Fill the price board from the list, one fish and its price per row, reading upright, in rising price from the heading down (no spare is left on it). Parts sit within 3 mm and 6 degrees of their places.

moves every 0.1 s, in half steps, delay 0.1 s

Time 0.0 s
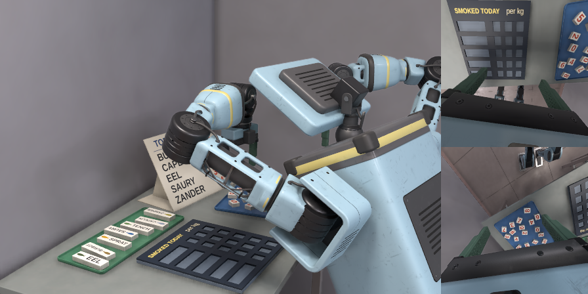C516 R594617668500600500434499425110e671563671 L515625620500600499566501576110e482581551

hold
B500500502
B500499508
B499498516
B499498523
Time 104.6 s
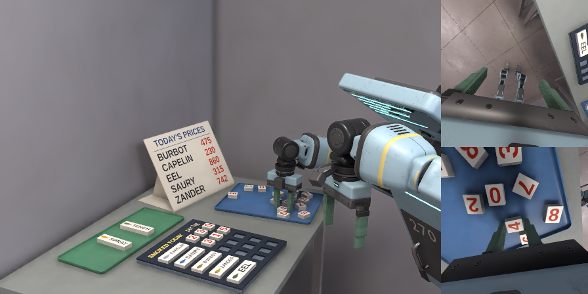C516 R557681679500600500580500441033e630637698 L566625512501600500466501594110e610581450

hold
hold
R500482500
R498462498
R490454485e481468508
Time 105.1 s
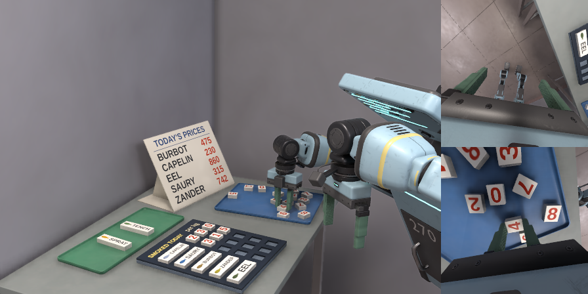C516 R557677678499600499580500441033e629637698 L566625512501600499466501594110e610581450

R479456469500498500500e461458508
R462466445500496498500
R448476426500496500500
R436488410500496500500
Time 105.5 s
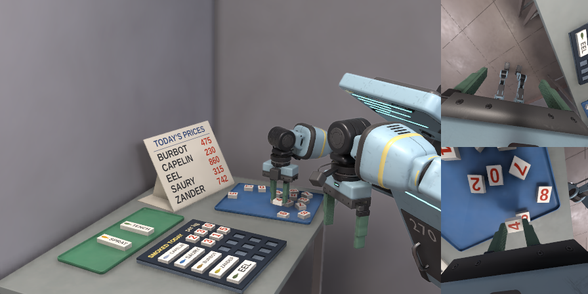C516 R549669667500600500582500442033e617629699 L567625512501600499466501594110e610581450

R431494401500494500500
R427496397500494500500
R428498395498494502500
R428500395498494502500
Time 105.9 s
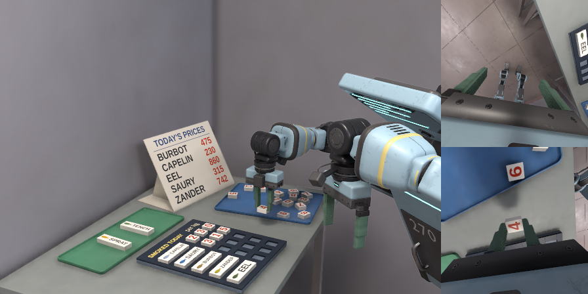C516 R533668645500600500584500446033e592618693 L566625512501600499466501594110e610581450

R429502397500496500500
R427504397500496500500
R427508397498494502500e406468423
R435514404498494502500
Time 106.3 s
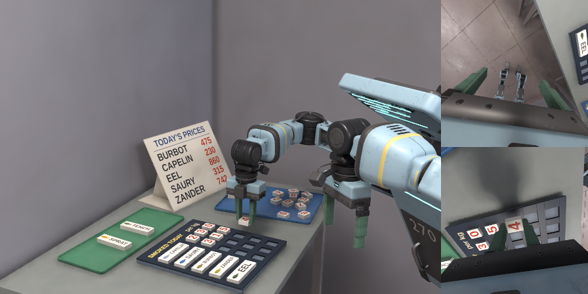C516 R517669623501600500586500449033e570607678 L566625512501600499466501594110e610581450

R441518415500496502500
R451518434500496502500
R463518451
R477514469498498500500
